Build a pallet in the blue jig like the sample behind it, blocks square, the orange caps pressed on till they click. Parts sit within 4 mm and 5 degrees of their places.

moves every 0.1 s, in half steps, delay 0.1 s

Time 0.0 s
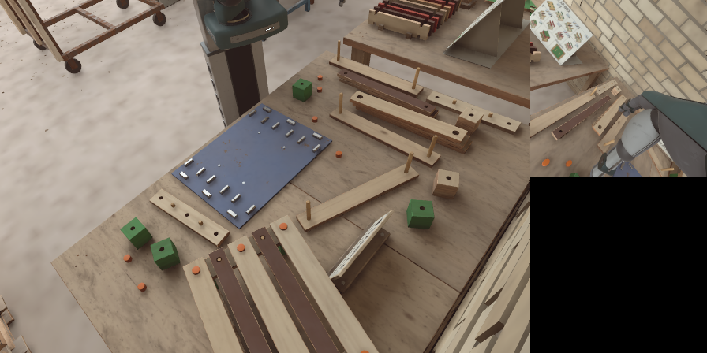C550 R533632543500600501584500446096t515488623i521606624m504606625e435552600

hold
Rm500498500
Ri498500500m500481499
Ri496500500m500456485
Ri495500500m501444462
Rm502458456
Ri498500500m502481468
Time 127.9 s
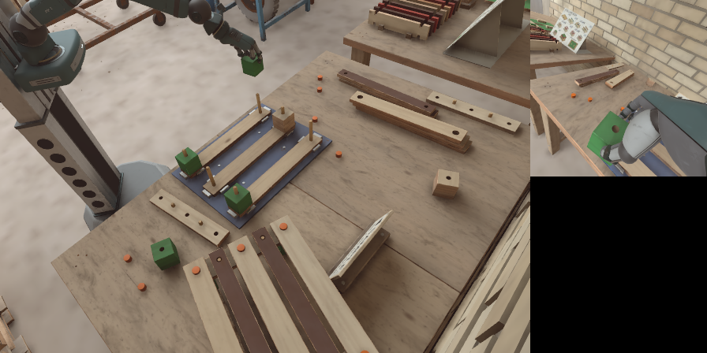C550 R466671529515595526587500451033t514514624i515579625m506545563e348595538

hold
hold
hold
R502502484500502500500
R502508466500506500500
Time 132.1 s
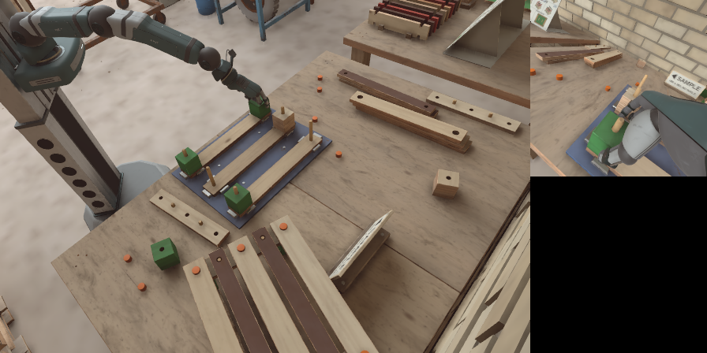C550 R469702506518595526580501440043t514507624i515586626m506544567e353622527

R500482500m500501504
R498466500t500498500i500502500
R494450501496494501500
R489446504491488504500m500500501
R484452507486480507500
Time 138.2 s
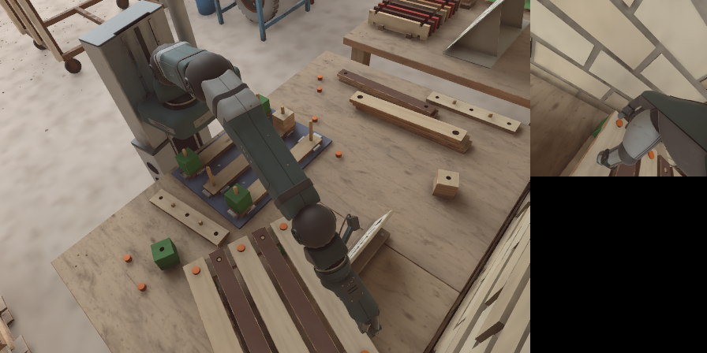C550 R525681306502600501552500414046t515505624i515588626m506544574e460599399

B509500497
hold
hold
hold
hold
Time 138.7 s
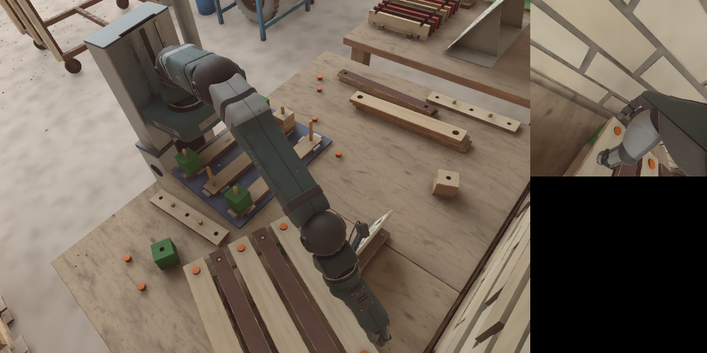C550 R527681303502600501551500414046t515505624i515588626m506544574e464599396

hold
hold
R500500500
hold
hold
hold
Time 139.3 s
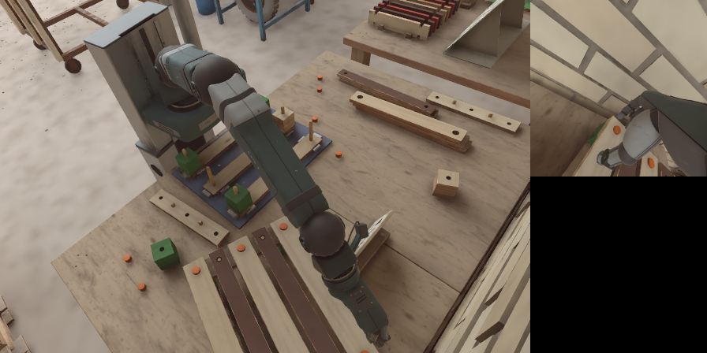C550 R527681303502600501551500414046t515505624i515588626m506544574e464599396

R505478505
R513460515500498500500
R533464544500492500500
R556484572500486500500
R569502585500484500500
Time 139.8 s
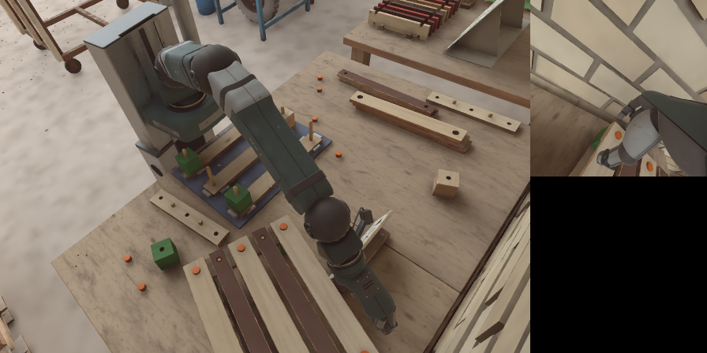C550 R532675309502600501554500416046t515505624i515588626m506544574e464595399

R573510588500484500500
R572514590500482500500
R574514590500482500500
R574514592502482500500
R574514592502482500500
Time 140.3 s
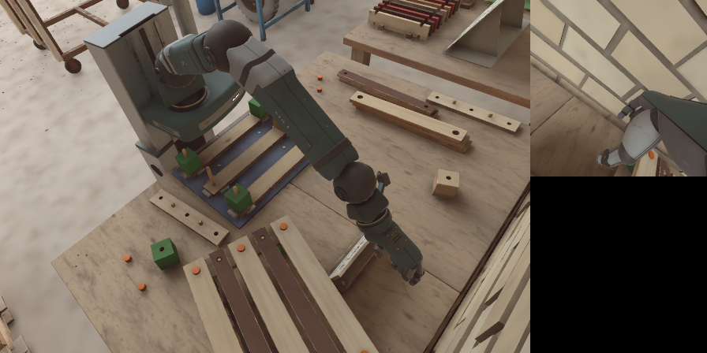C550 R549678332502600501567499425046t515505624i515588626m506544574e471588408

R574512590500482500500
R574514590500482500500
R576514593500482500500
R574514592500482500500
R574514592500482500500
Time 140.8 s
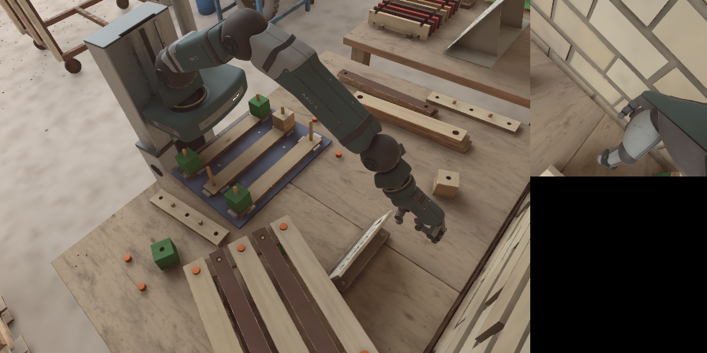C550 R567682356501600501578500437046t515505624i515588626m506544574e479588417

R574514592500482500500
R574514592500484500500
R574514592500484500500
R574512592500484500500
R572514592500482500500
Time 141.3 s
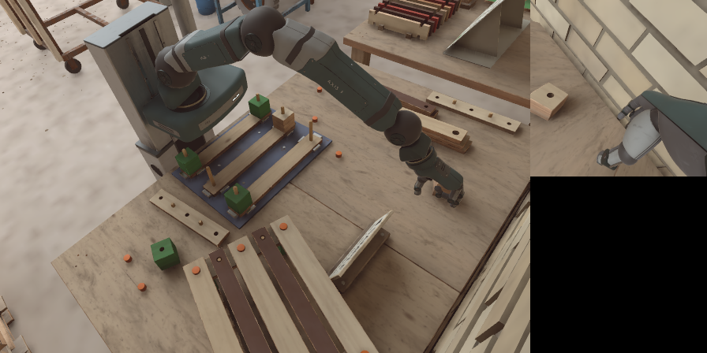C550 R585685379501600502587500450046t515505624i515588626m506544574e488592426

R574514592500484500500
R572516590500484498500
R567522585500484498500
R559530575500486500500
R537540547
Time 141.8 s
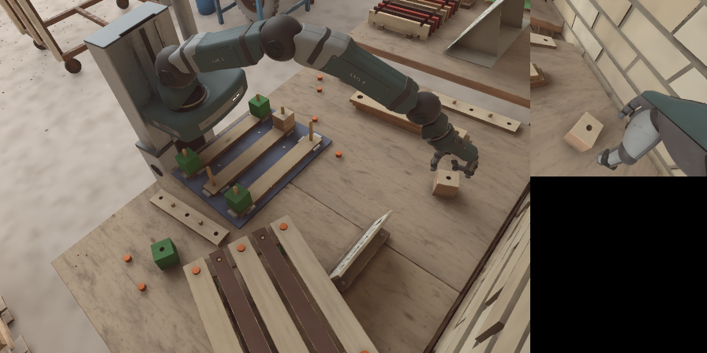C550 R603690402501600502593500464046t515505624i515588626m506544574e497602435

R516542520
R501528504500500498500
R500510502
hold
R500500500
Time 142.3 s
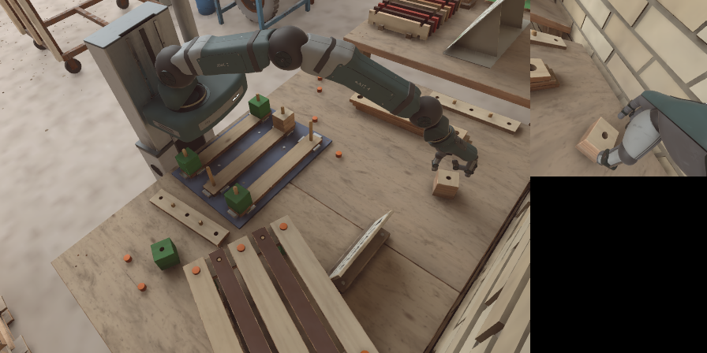C550 R606697406501600502594500466046t515505624i515588626m506544574e500610437

hold
hold
R501514496500502500500
R500528492502504498500
R499540494
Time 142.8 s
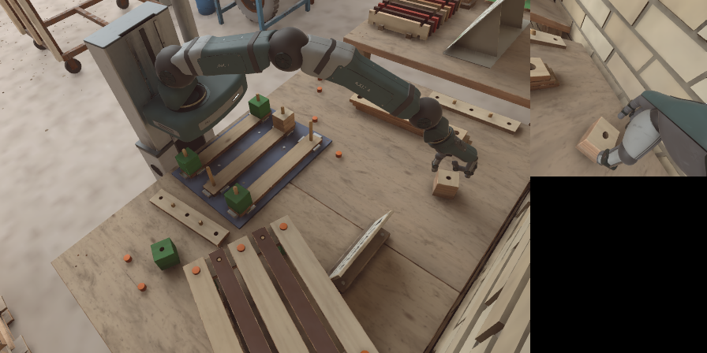C550 R606699406501600502594500465046t515505624i515588626m506544574e500611437

R498540498
R500532500
R500524500
R500514500
hold
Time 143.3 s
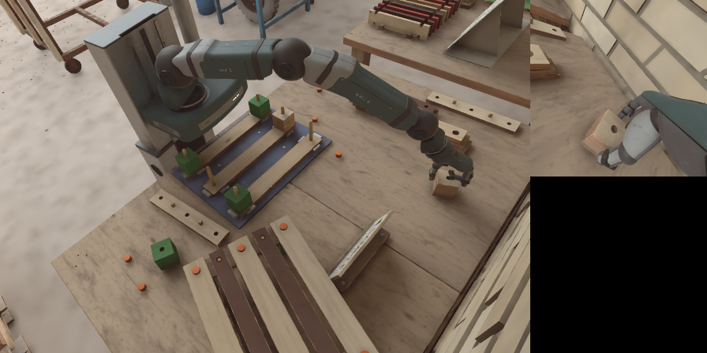C550 R606707405501600503593500464046t515505624i515588626m506544574e501617436

hold
Rt500505500i500495500
Rt500511500i500489500
Rt500511500i500489500
Rt500510500i500490500
Rt500501500i501497500
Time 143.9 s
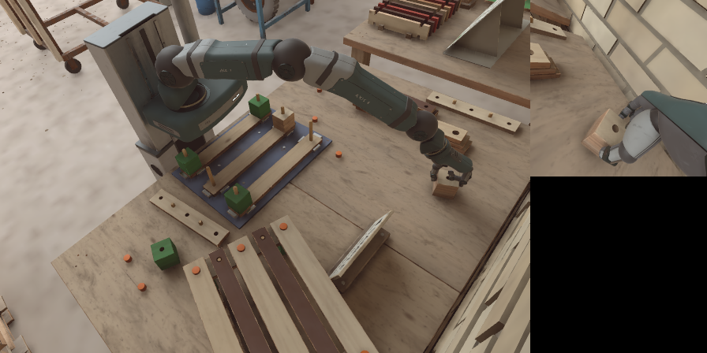C550 R606707406501600503593500464035t515512625i515580626m506544574e501617436

Rt500509499i501489499m500500498
Rt501517498i502482497m500500497
Rt501520497i502479496m500500497
Rt502522496i502478495m500500497
Rt502523496m500500497
Ri502478496m500500497
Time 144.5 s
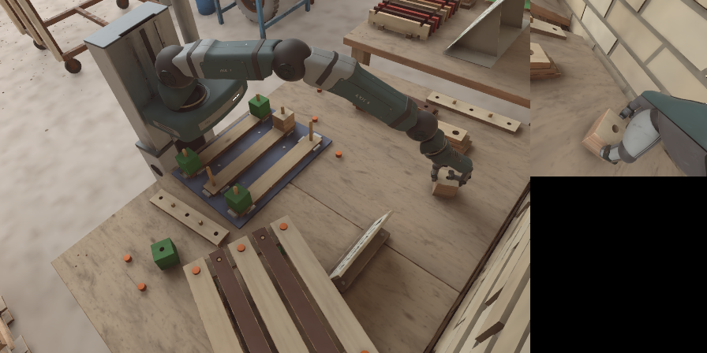C550 R606707406501600503593500464033t515513624i515578625m506544570e501617436

Rm500500497
hold
R500496498m500500497
R500484500
R497470497m500500497
R478456487500504500500
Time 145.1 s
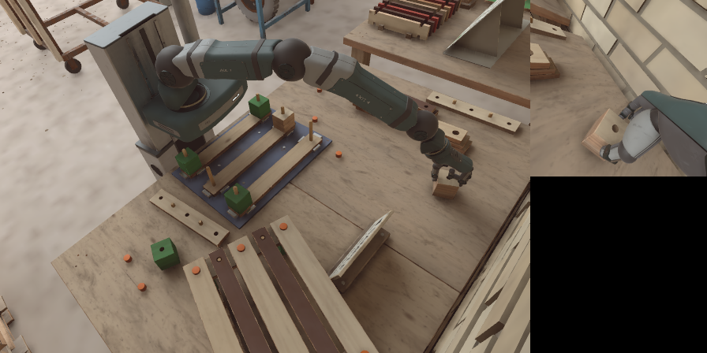C550 R606706405501600503593500464032t515514624i515579625m506544566e501617436

R455448472500506500500
R435444459500510500500m500501499
R423442452500512500500
R420442447500512502500
R420442447500512502500
